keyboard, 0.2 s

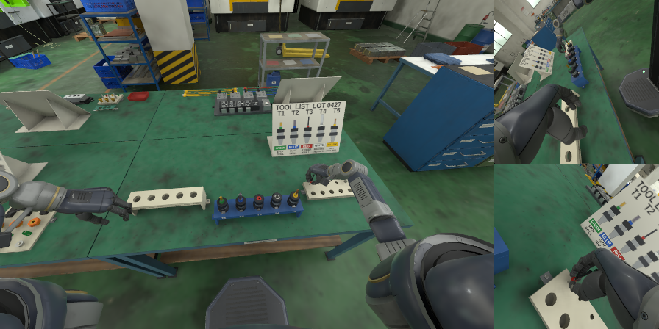R 326 690 469, 0 100 0, -50 0 87, 5, tips 15 38 124, 23 58 125, 6 58 124, -10 40 65, -21 39 59. L -399 487 196, 0 100 0, -94 0 -34, 40, tips 15 -19 124, 24 -74 125, 7 -74 125, -10 -40 66, -21 -39 60. Base. Camera 743, 0 77 64, 100 0 0

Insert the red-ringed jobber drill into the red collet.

R> r6 x5 thumb 0 3 -1 index 0 -1 0 middle 0 -1 0 ring 0 0 -1 little 0 0 -1
